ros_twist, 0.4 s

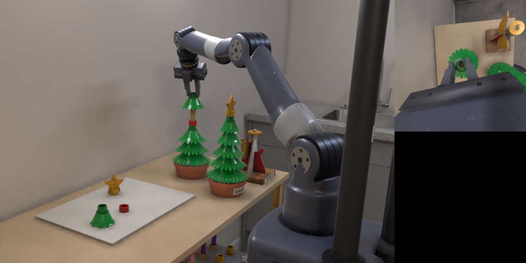R 644 -359 321, 11 -44 -89, -97 -24 0, 26. Base. Camera -239 1067 588, 50 -83 -24, -85 -52 3

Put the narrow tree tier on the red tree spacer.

twist: {linear: {x: 0.000, y: 0.000, z: -0.014}, angular: {x: 0.00, y: 0.00, z: 0.00}}
gripper: {position: 0.000}
cmd_vel: {linear: {x: 0.000, y: 0.000}, angular: {z: 0.000}}
